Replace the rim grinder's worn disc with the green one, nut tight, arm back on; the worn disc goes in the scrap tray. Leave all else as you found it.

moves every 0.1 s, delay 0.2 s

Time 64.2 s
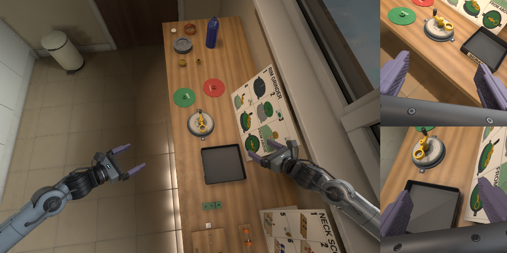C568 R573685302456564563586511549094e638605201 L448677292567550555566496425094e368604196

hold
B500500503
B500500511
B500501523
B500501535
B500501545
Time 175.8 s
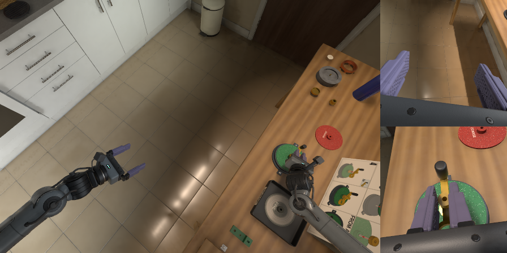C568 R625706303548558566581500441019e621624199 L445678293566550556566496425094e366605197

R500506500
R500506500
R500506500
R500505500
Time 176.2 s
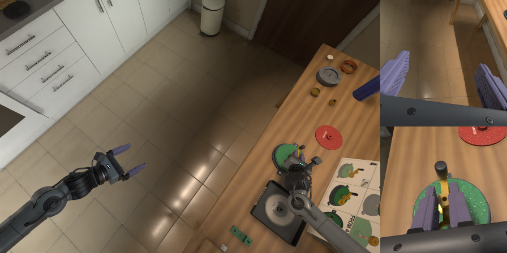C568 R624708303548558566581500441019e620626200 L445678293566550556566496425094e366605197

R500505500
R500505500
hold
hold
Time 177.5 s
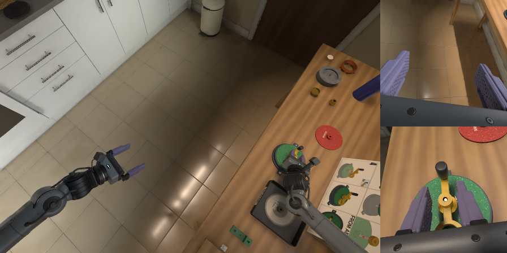C568 R624710303548558566581500441043e619627200 L445678293566550556566496425094e366605197

R494463492500495501529
R490461488500494500500
R485469482500494500500
R482480477500495500500
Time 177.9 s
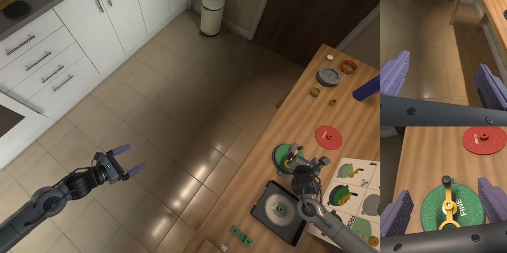C568 R622695300544558569584500446094e626618196 L445678293566550556566496425094e366605197

R483491478500496500500
R485498482500497500500
R491500489500498500500
hold
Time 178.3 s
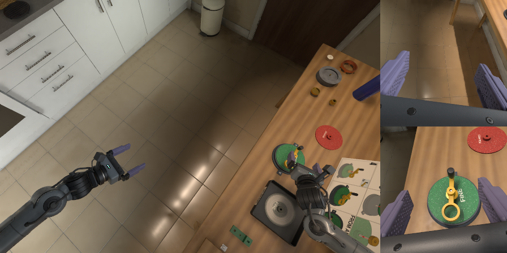C568 R615688291538559571588500452094e631608192 L445678293566550556566496425094e366605197

hold
R500500500
hold
hold
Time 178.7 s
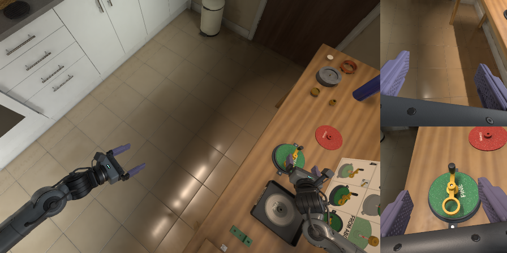C568 R614688289537559572589500453094e631608190 L445678293566550556566496425094e366605197

hold
hold
hold
hold
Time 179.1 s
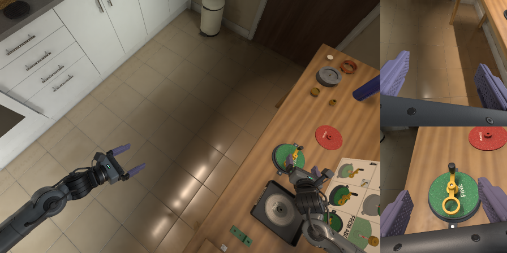C568 R613688289537559572589500453094e631608190 L445678293566550556566496425094e366605197

hold
hold
hold
hold
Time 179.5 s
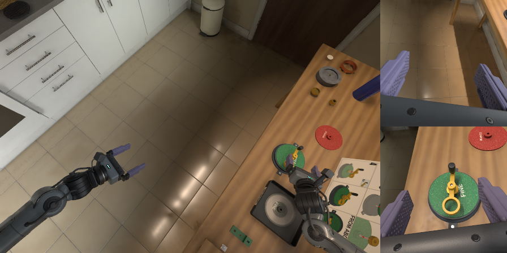C568 R613688289537559572588500453094e631608190 L445678293566550556566496425094e366605197

done
